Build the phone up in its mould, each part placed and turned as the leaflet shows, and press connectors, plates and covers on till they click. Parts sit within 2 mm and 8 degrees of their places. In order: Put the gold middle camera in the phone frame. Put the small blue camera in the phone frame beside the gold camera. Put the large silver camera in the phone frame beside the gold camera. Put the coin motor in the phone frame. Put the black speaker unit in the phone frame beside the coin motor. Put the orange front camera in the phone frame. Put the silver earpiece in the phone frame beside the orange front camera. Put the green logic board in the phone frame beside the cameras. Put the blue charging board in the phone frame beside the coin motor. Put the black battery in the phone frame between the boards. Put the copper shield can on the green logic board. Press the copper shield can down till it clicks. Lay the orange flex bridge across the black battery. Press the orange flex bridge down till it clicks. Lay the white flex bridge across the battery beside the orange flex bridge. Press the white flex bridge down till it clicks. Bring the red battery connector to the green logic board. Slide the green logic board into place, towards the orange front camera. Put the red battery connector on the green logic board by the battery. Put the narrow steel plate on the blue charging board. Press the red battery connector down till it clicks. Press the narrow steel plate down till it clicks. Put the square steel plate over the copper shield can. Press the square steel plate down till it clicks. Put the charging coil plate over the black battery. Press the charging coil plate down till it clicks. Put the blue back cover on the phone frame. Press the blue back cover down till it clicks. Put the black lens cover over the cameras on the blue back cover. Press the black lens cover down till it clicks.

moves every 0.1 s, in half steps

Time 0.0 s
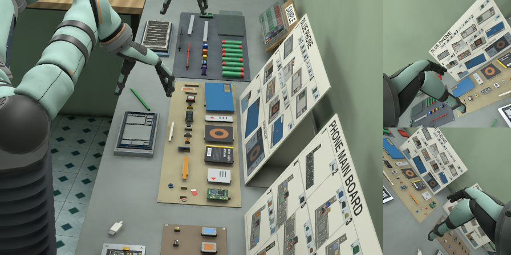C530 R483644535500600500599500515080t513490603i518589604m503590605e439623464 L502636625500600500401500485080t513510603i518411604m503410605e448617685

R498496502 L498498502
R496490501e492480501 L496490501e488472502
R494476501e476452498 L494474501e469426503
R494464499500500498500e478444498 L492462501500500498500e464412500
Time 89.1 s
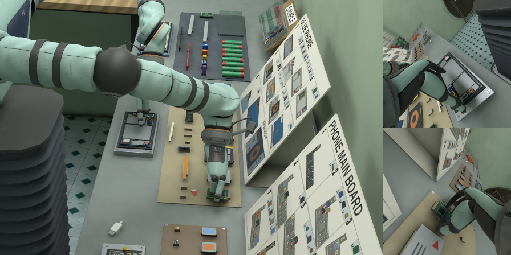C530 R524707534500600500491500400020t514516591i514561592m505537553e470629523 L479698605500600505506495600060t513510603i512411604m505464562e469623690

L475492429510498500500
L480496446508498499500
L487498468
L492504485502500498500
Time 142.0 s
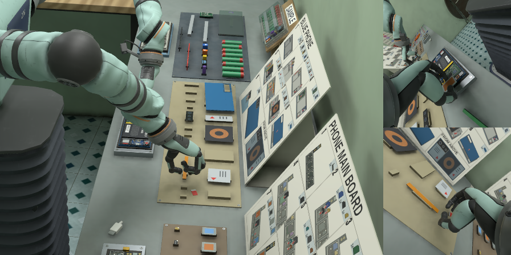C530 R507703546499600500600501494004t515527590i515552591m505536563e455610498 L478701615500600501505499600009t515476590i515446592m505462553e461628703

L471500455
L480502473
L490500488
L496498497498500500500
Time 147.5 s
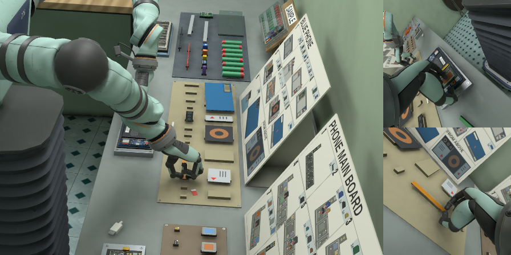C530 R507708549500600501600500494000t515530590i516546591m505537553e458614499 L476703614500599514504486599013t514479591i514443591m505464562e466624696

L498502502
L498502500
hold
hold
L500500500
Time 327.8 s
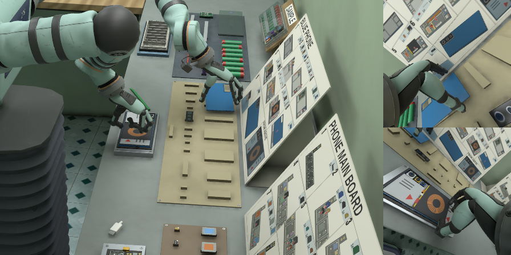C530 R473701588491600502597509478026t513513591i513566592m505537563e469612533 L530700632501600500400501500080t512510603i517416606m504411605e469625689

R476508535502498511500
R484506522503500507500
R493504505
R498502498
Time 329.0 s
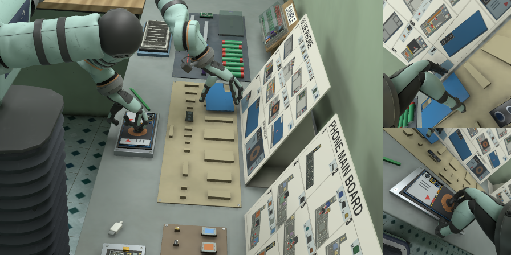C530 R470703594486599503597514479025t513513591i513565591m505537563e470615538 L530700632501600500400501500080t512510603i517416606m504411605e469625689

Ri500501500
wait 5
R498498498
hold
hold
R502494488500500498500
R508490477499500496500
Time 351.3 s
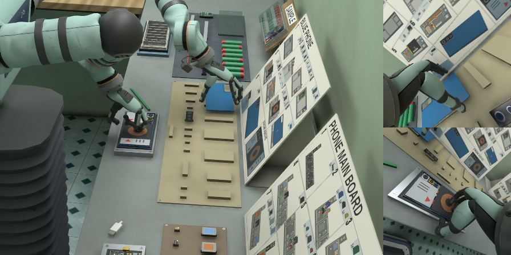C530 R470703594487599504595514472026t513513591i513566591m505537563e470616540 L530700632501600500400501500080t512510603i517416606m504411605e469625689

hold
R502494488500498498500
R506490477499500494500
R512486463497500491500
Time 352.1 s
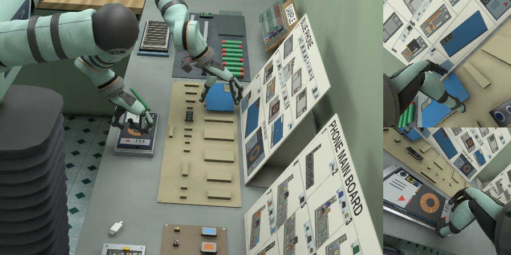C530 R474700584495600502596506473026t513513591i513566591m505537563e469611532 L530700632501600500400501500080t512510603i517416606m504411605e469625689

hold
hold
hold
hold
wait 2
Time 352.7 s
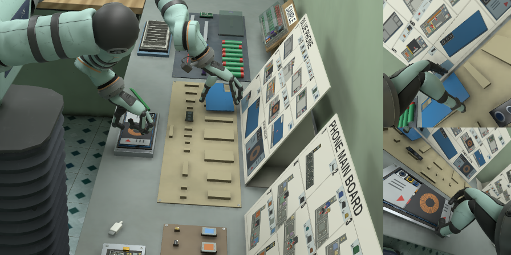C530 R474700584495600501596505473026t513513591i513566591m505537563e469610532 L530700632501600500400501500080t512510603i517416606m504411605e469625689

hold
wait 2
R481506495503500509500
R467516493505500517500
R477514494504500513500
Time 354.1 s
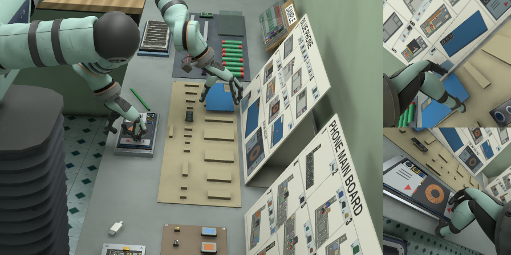C530 R470703584487599504595514473025t513513591i513566591m505537563e469614530 L530700632501600500400501500080t512510603i517416606m504411605e469625689

R499498504
hold
R498498502
R498498502
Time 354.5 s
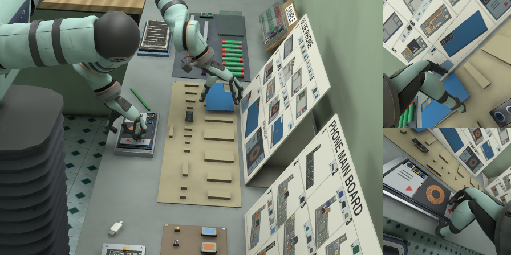C530 R470703585487599504595514473025t513513591i513566591m505537563e469614531 L530700632501600500400501500080t512510603i517416606m504411605e469625689

hold
R498496498
R498492498
R498488498
R500486498500500498500
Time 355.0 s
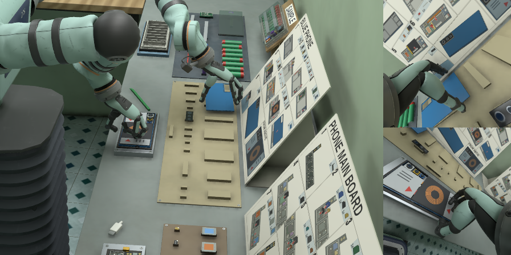C530 R470702585487599504595514473026t513513591i513566591m505537563e469613530 L530700632501600500400501500080t512510603i517416606m504411605e469625689

R514484498497500491500
R527484496494500485500
R521490497496500487500
hold
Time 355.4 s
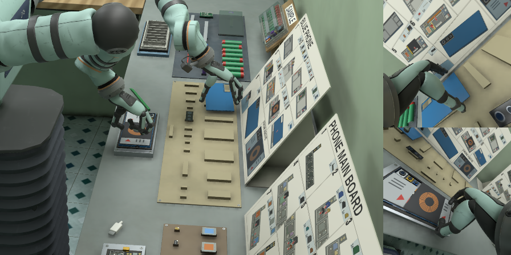C530 R474700584494600501596506473026t513513591i513566591m505537563e469610532 L530700632501600500400501500080t512510603i517416606m504411605e469625689

hold
hold
hold
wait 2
R489502520501500504500
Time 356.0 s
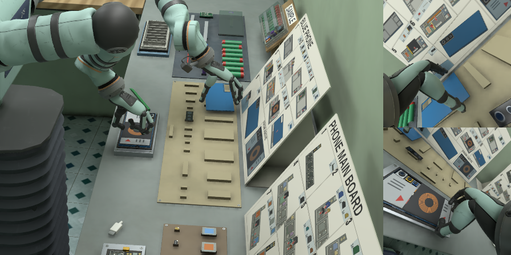C530 R474700584495600501596505473026t513513591i513566591m505537563e469610533 L530700632501600500400501500080t512510603i517416606m504411605e469625689

R482506540503500509500
R478508547504500511500
R479508543504500511500
R488506526
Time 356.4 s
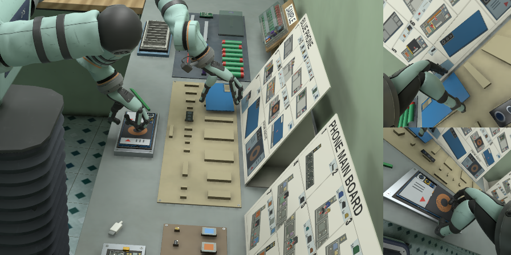C530 R470702594487599503595513473026t513513591i513566591m505537563e470614539 L530700632501600500400501500080t512510603i517416606m504411605e469625689

R495504507
R498502498
R498502498
R498504498
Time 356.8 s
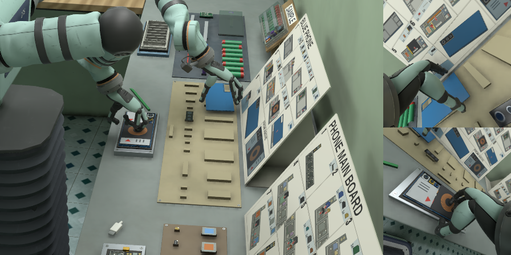C530 R470703595487599504595514473026t513513591i513566591m505537563e470615540 L530700632501600500400501500080t512510603i517416606m504411605e469625689

R496508499
R496512499
R496514499
R496516499
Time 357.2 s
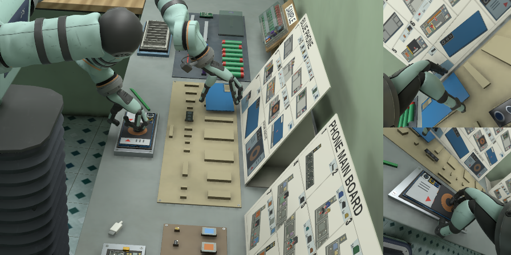C530 R470704595488599504595513473025t513513591i514565589m505537563e470616541 L530700632501600500400501500080t512510603i517416606m504411605e469625689

R496518499
Ri499502504
Ri499502505
Ri499502506
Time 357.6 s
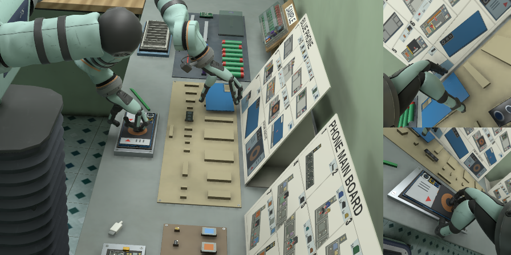C530 R470704595489599504595511473025t513513591i514564588m505537563e470616541 L530700632501600500400501500080t512510603i517416606m504411605e469625689

Ri499503506
Ri499503507
R494510499
R494506499i499504507
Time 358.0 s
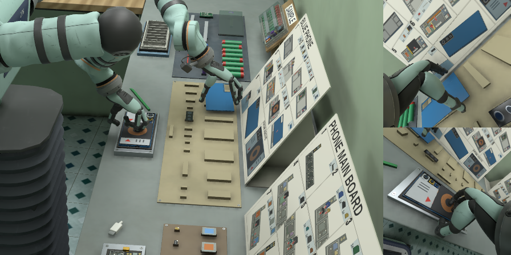C530 R470704595489599504595511473024t513513591i514564590m505537563e470616541 L530700632501600500400501500080t512510603i517416606m504411605e469625689

R494502499i499505506
R494498499e502510490
R496500497i499506504
R498502498i499505502
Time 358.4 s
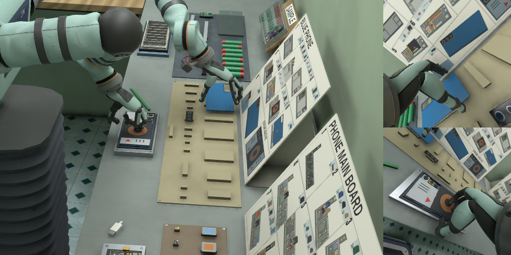C530 R470703595488599504595513473025t513513591i513565594m505537563e470616540 L530700632501600500400501500080t512510603i517416606m504411605e469625689

R500502498i499506502
R501500496i499506501
R501498496
R499494496i499506500
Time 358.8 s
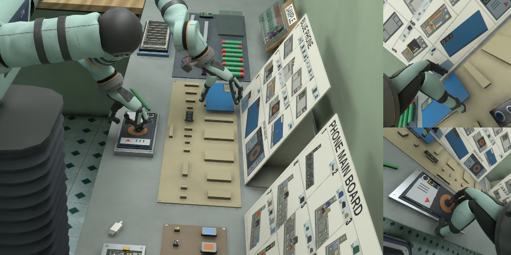C530 R470702595487599504595513473027t513513591i513568594m505537563e470616540 L530700632501600500400501500080t512510603i517416606m504411605e469625689

R498488498
R501484492i500500498
R513486459497500491500i501496498
R521490430495500483500i501495498
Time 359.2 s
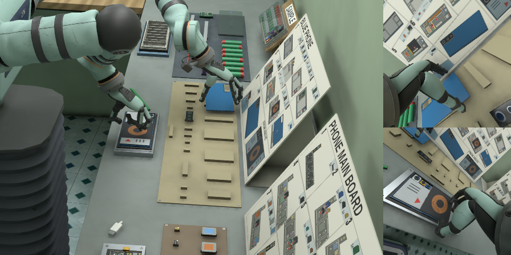C530 R472700591490599503596511473027t513513591i513569593m505537563e470613536 L530700632501600500400501500080t512510603i517416606m504411605e469625689

R514494448
hold
hold
hold
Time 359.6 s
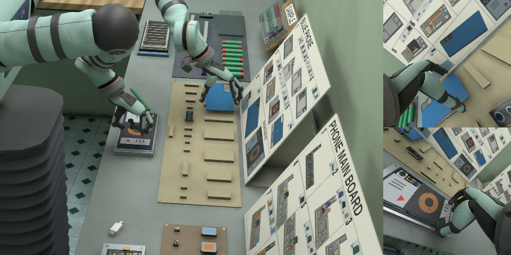C530 R474700584494600502596506473026t513513591i513566592m505537563e469611532 L530700632501600500400501500080t512510603i517416606m504411605e469625689

R498496500
hold
hold
hold
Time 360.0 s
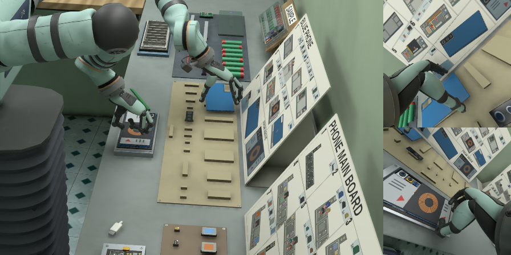C530 R474700584494600502596506473026t513513591i513566592m505537563e469610532 L530700632501600500400501500080t512510603i517416606m504411605e469625689

hold
hold
L498508500498500498500
L500516500
L500518500
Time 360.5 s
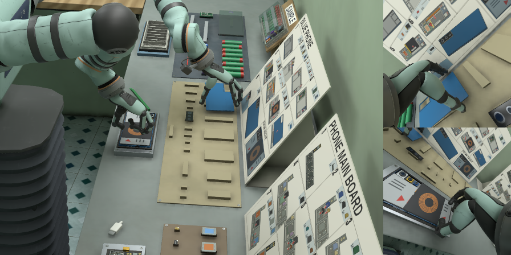C530 R474700584494600502596506473026t513513591i513566592m505537563e469611532 L530702632501600500400501500080t512510603i517416606m504411605e469627689

R498498500 L498514500
L496508497
L496502497
L498500500
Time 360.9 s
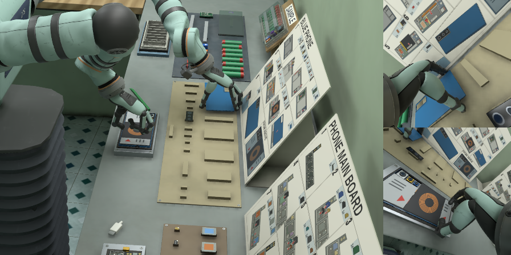C530 R474700584494600502596506473026t513513591i513566592m505537563e469611532 L530705632502600500400502500080t512510603i517416606m504411605e470628689

L498498500
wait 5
L498496498
hold
hold
hold
Lt500491501i500502500m500505500
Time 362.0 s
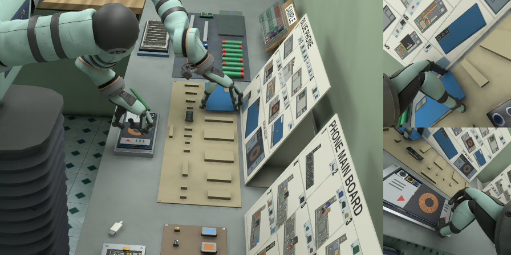C530 R474700584494600502596506473026t513513591i513566592m505537563e469611532 L531705632502600500400502500080t512509604i517416606m504412605e470629689

Li500502500
Li500501499m500505500
Lt500500501i501495498m500505500
Lm500505500
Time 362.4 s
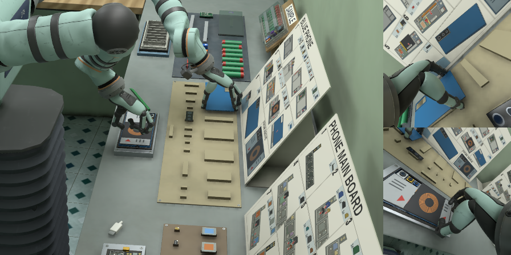C530 R474700584494600502596506473026t513513591i513566592m505537563e469611532 L531705632502600500400502500075t512506604i518417606m504418605e470629689

Lm500505500
Lt501494501i500499500m500501500
Lt501482502i500506501m500504500
Lt501472501i499513502m500508500
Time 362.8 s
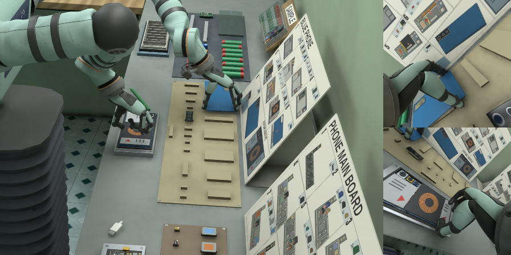C530 R474700584494600502596506473026t513513591i513566592m505537563e469611532 L530705632501600500400501500071t513502605i518418606m504418605e470629689

Lt500472500i499516502m500512500
Lm500513500
Li500516502
hold
hold
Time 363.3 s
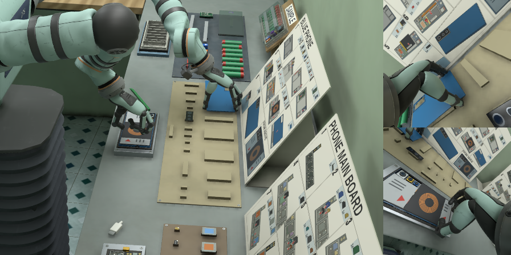C530 R474700584494600502596506473026t513513591i513566592m505537563e469611532 L531705632502600500400502500070t513501605i518418606m503418605e470629689

R505494485500500498500 L498494500
R514490466500498498500 L498490500
R523486445498498498500 L496484497
R530484426499498496500 L496478497
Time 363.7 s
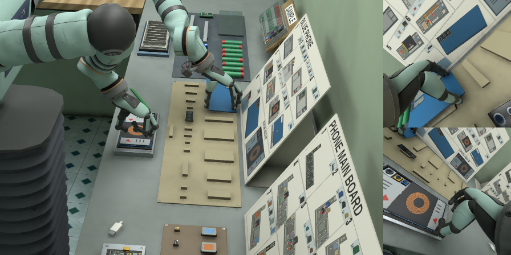C530 R478698578496600501596505474026t513513591i513566592m505537563e467608525 L530703632502600500400502500059t513495606i518428608m503417606e469628689

R536486415499496496500 L498472498t501478498i500503500m501516498
R539488411 L496468497t500479498m501518498
R539488409498498498500 L486474488
R537490411499496496500 L472486475t499481498
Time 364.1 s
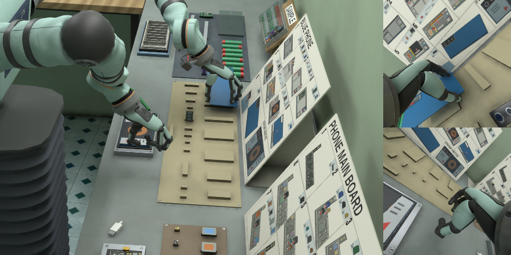C530 R487696558498600501597503476026t513513591i513566592m505537563e458605505 L529698631502600500400502500057t514493606i518430608m503416605e469625690

R536494417499496496500 L454490458
R532496426499498496500 L438488442500502500500e513490470
R523496447 L428490434e514484464
R513498468 L422490431
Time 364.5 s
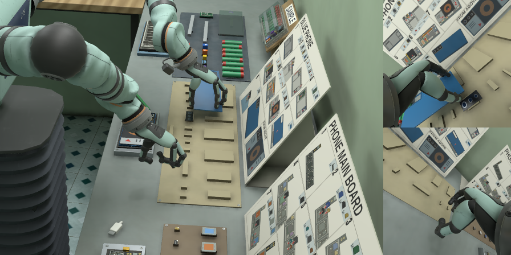C530 R493695543500600500598500478026t513513591i513566592m505537563e449605492 L519697621502600500400502501058t514493606i518430608m503416605e471622685

R505498485 L422492429500502502500
L422494429
R498496502500498500500 L422494429500502500500t498480498m501520498
L422496429
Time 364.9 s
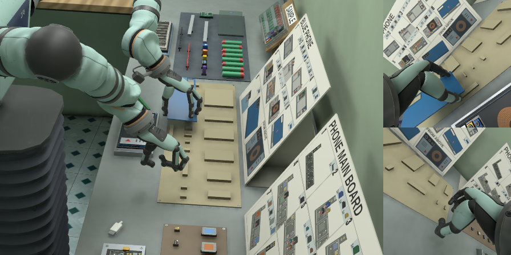C530 R495695540500600500598500479026t513513591i513566592m505537563e448605491 L500695603502600499400502502058t514493606i518430608m503416605e475621672

L422498429502502502500
L422498431
L429498436500502500500
L438500445
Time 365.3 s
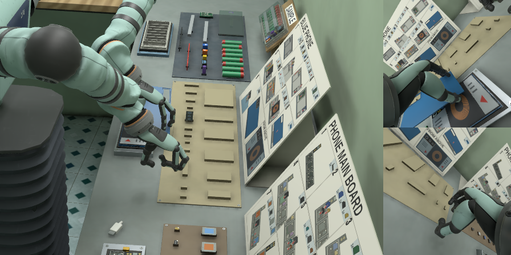C530 R495695540500600500598500479026t513513591i513566592m505537563e448605491 L486695589501600500400501503058t513493606i518430608m503415605e476619653

R500498502 L454502460
L470500475
L485498490
L494498499
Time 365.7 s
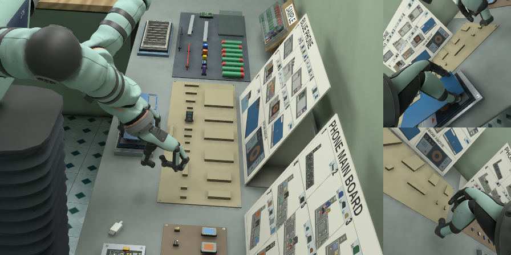C530 R495696540500600500598500479026t513513591i513566592m505537563e448606491 L477696580501600500400501504058t513493606i518430608m503415605e475619644

hold
hold
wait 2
R497496504 L499498504
hold
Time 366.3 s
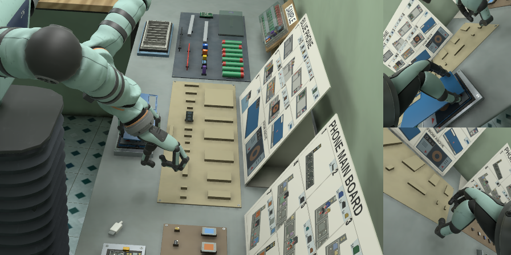C530 R495696540500600500598500479026t513513591i513566592m505537563e448606491 L477696581501600500400501504058t513493606i518430608m503415605e475619644

hold
L497496504
Lt498480498m502520498
hold
hold
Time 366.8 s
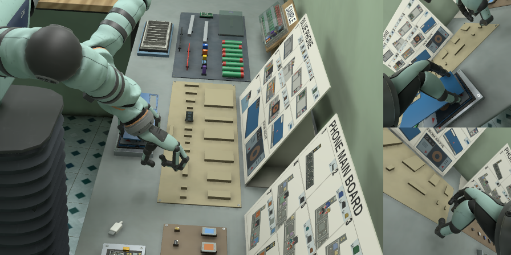C530 R495695540500600500598500479026t513513591i513566592m505537563e448606491 L477696581501600500400501504058t512493606i518430608m503415605e475619644

hold
hold
hold
L497500504492502497500
